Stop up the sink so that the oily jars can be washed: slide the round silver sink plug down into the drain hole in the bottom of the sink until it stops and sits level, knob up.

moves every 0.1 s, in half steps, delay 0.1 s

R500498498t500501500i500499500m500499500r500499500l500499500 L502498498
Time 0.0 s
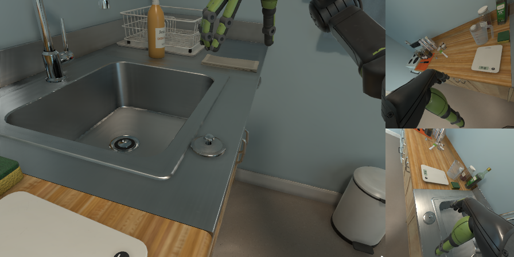C532 R522525364500600500411500455096t515488623i521606624m504606625r487607622l472604602e586516423 L532504261500600500589499546096t515512623i521394624m504394625r487393622l472396602e602483218

R495506492500502500500t500512501i500488501m500488500r500488500l500491505
R487520481500504500500t500511501i500487501l500492504
R478536472500510500500t500514501i500487501m500488500r500489500 L500500498
R471548464500516500500t500512500i500489500m500488500r500488500l501489503
R469560462500520500500t500506501i500497500m500499500r500493500l500496502
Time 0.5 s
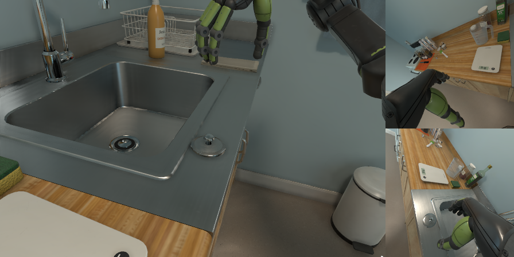C532 R518531360500600500408500460075t515502625i521591626m504593625r488593622l473593608e585515422 L532504262500600500589499546096t515512623i521394624m504394625r487393622l472396602e602483218

R469570462500522500500t501520499i500490500m500495500r500494500l500495501
R476572468500520500500t500506500i500498500m500498500l499500499
R484568477500516500500t501520497i500489499m500492499r500498500
R493554486500512502500t499492500i500502500m500497500
R497540492i500503500
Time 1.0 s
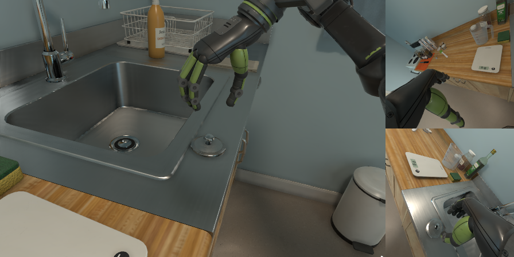C532 R511551352500600500403500477045t516522624i521579625m504584625r488585622l473584611e578513420 L532504261501600500589499546096t515512623i521394624m504394625r487393622l472396602e602483218

R500524496500502500500
hold
hold
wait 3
R502496498
R502496496
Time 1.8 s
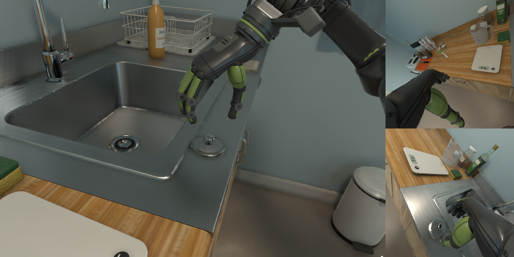C532 R511554352500600500402500478060t514509625i521584626m504584625r488585622l473584611e577514420 L532504262501600500589499546096t515512623i521394624m504394625r487393622l472396602e602483218

hold
hold
Rt501501500i500499500m500499500r500499500
R502508500t501512500i500489500m500488500r500488500l499495499
R502520500
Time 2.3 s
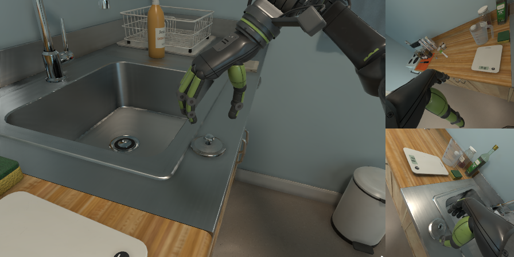C532 R511554352500600500402500478059t515510625i521584626m504584625r488585622l473584611e577514420 L532504261501600500589499546096t515512623i521394624m504394625r487393622l472396602e602483218

R502528498t500511500i500488500m500488500r500488500
R500534498t500510500i500487500m500488500r500488500l500494499
R500536498t500510500i500487500m500488500r500488500l500491499
R502532498t500511500i500493500m500494500r500494500l500490499
R502524498t500505500i500495500m500495500r500495500l500489500
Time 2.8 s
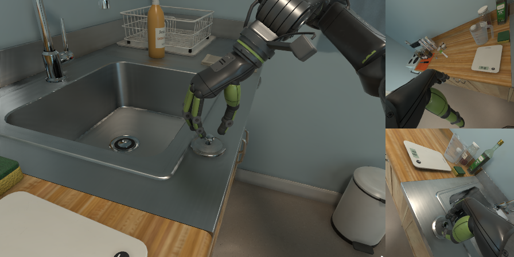C532 R511564352500600500402500478018t515529625i521562626m504562626r488563622l472570609e577515421 L532504262501600500589499546096t515512623i521394624m504394625r487393622l472396602e602483218

R502516500t500504500m500499500l500495500
R502508498t500505498i500495499m500497499r500492500l500490500
Rt501514495i500492497m500496498
hold
Rt500507498i499496499l501498500
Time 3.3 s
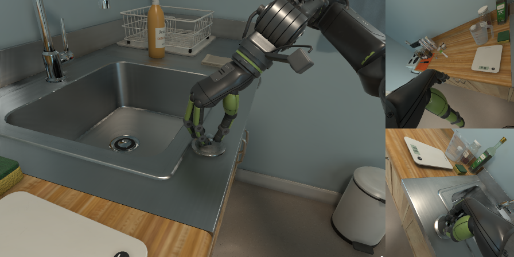C532 R511566352500600500402500478012t516534624i522558625m504562625r488555622l472558609e577515421 L532504262501600500589499546096t515512623i521394624m504394625r487393622l472396602e602483218

Rt500507498i499496499
Rt500508497m501495498
R500496500500502500500t500507497
R498480502500504500500t500506498i500497498m500496498
R494462504500508500500t500507498
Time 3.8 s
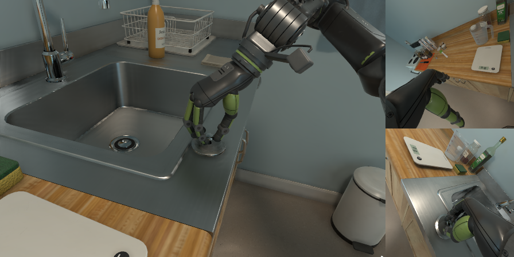C532 R511565352500600500402500480012t515533623i521558625m504562625r488555622l473557609e577515421 L532504262501600500589499546096t515512623i521394624m504394625r487393622l472396602e602483218

R481450515500514500500t501510497i500496498m500495498
R466446531500520500500t501513496i499494498
R448460550500526500500t501518494i499492497m501493497
R433480565500532502500t501520493i499490497m501492497
R425494572500534502500t502521492i499489496m501491496
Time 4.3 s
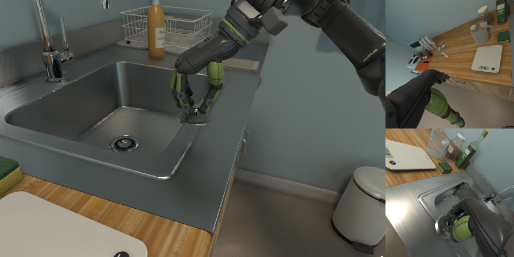C532 R502555361500600500400500497011t516534623i521558624m504562625r488555622l473557609e576513420 L532504261500600500589499546096t515512623i521394624m504394625r487393622l472396602e602483218

R425502570500536500500t501520492
R427508568502536500500t501517493i499490496
R429512565502536502500t500514495i500491497m501491497
R431520565500538502500t500512496i500492498m500492497
R433526565500538502500t500512496i500493498
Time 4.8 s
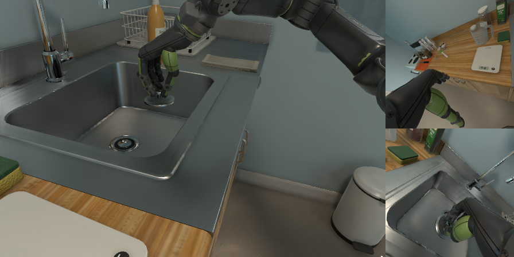C532 R480558383501600499406501534010t516535623i521558625m504562626r488555622l473557609e567516418 L532504261501600500589499546096t515512623i521394624m504394625r487393622l472396602e602483218

R431536565502536502500t500510497i499495498e455528487
R433546563502534502500t499508498i499496499m501495498e453528483
R438556559500530502500t499507498i499497499m501494497e457526483
R442562554500526502500t499507498e458502475
R446568552500520502500t500506498i500498499e460490471
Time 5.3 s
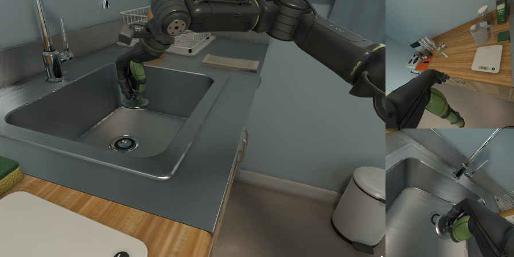C532 R465570399501600499419501559011t515533624i521557625m504562625r488555622l473557609e557522415 L532504261501600500589499546096t515512623i521394624m504394625r487393622l472396602e602483218

R447570546500510502500m501495498e458498469
R459572537500504502500t500508498
R472570526t500512497i500496499m501494498
R485556513t500514495i499495498m500493497
R494540504t500512496
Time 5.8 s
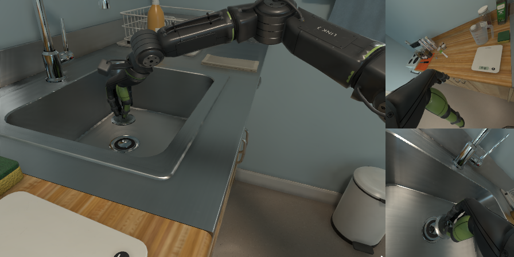C532 R454590411501600500424501565011t515534624i521557625m504562625r488555622l473557609e547522408 L532504261501600500589499546096t515512623i521394624m504394625r487393622l472396602e602483218

R500520500t500510497i499496499
Rt499505499i500498500m501494498
hold
Rt499505498
Rt499505499i500500499m500495498
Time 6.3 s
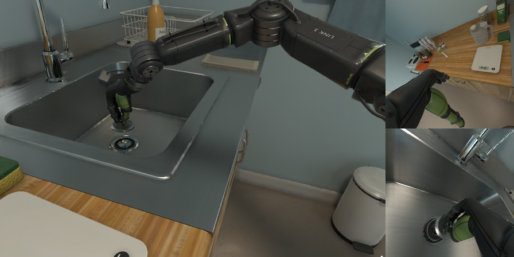C532 R453594411500600500424500564012t515533624i521557625m504562625r488555622l473557609e545523406 L532504261501600500589499546096t515512623i521394624m504394625r487393622l472396602e602483218

Rt499503499m500496498
R504498500i500501500
Rt500505498i500499500
R504496500t500508498i500498500m501495498
Rt500509497i500497499
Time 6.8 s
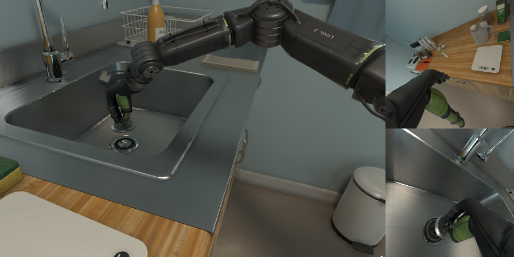C532 R453594411500600500424500564012t515532624i521558625m504561625r488555622l473557609e545523407 L532504261501600500589499546096t515512623i521394624m504394625r487393622l472396602e602483218

Rt500509497
Rt500510497i499496499m500493497r500499500l500499500
R504502498
R504516498t500510497
R504532498
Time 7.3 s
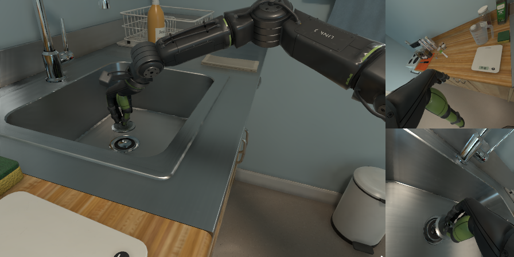C532 R453595411500600500424500564011t515533623i521557625m504561625r488554622l473556609e545523407 L532504261501600500589499546096t515512623i521394624m504394625r487393622l472396602e602483218

R504542498
R504546496500500500500t500509498
R504542496
R502534498
R502524500t500508498i500498499
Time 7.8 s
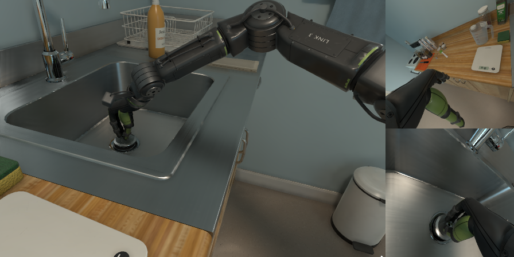C532 R453607410500600500424500564011t515533624i521557625m504561625r488554622l473556609e542525404 L532504261501600500589499546096t515512623i521394624m504394625r487393622l472396602e602483218

R504514500t500506498
Ri500499500m501494498
Rt500508498
Rt500511497i500497499
Rt500513496i500496498m500493497
Rt500507498i500498499m500496498
R504500500t500501500i500500501m500499500
R504498500t500497500i500503501m500502500r500502500l500502500
R504496500t500495500i500505500m500504500r500505500l500505500
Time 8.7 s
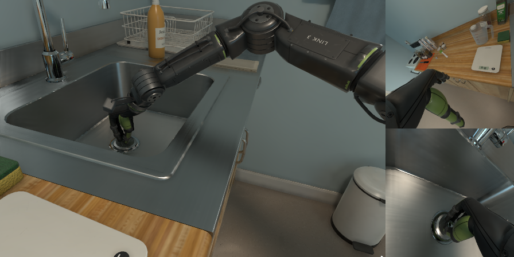C532 R453609410499600500423499564012t516533624i521557625m504562625r488554622l473556609e541526403 L532504261501600500589499546096t515512623i521394624m504394625r487393622l472396602e602483218

R502490500t500490500i500513500m500509500r500514500l500510500
R502476500t500489500i500515500m500511500r500517500l500514501
R504460500t500493500i500511500m500507500
R506446498r500507500l500510500
R510432495i500501500
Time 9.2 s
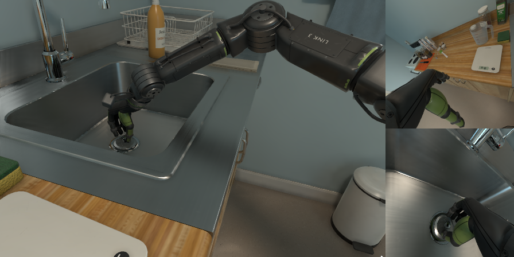C532 R453604410500600500424500564037t515521624i521573625m504573625r488572622l472571610e543525405 L532504261501600500589499546096t515512623i521394624m504394625r487393622l472396602e602483218

R518420495
R527414490
R539414487
R543420485e538506529
R541430483e534498522
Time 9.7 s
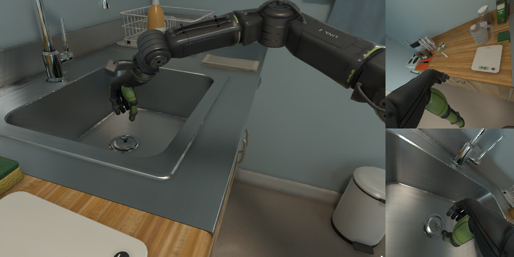C532 R459585408500600500424500565038t515521624i521574625m504573625r487573622l472576610e552525412 L532504261501600500589499546096t515512623i521394624m504394625r487393622l472396602e602483218

R537444485e525490514
R531456490
R522470494
R510486495
R504496498
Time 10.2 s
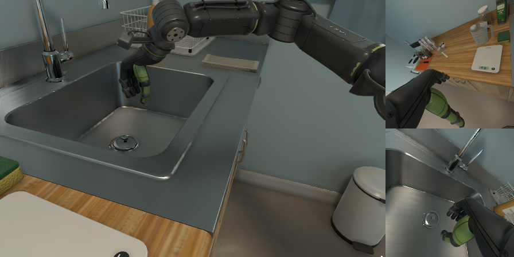C532 R467572404500600500424500564038t515521624i521574625m504573625r487573622l472576610e559522416 L532504261501600500589499546096t515512623i521394624m504394625r487393622l472396602e602483218

hold
hold
hold
hold
hold
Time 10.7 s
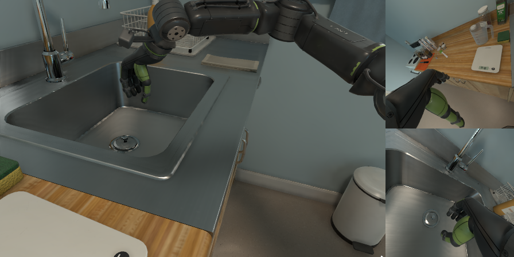C532 R467572404500600499424501564038t515521624i521574625m504573625r487573622l472576610e559522416 L532504262501600500589499546096t515512623i521394624m504394625r487393622l472396602e602483218

hold
hold
hold
hold
hold
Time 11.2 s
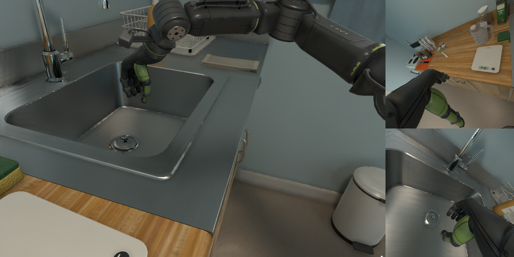C532 R467572404500600499424500564038t515521624i521574625m504573625r487573622l472576610e559522416 L532504261501600500589499546096t515512623i521394624m504394625r487393622l472396602e602483218

hold
hold
hold
hold
hold
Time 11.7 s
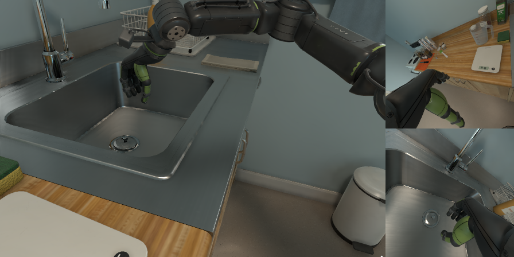C532 R467572404500600499424500564038t515521624i521574625m504573625r487573622l472576610e559522416 L532504261501600500589499546096t515512623i521394624m504394625r487393622l472396602e602483218

hold
hold
hold
hold
hold
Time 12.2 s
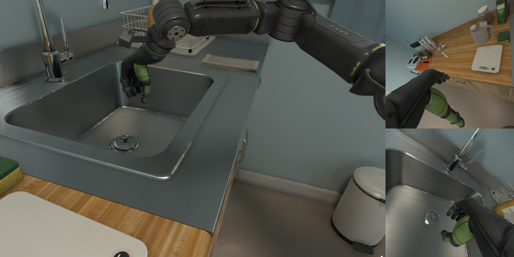C532 R467572404500600499424500564038t515521624i521574625m504573625r487573622l472576610e559522416 L532504261501600500589499546096t515512623i521394624m504394625r487393622l472396602e602483218

done
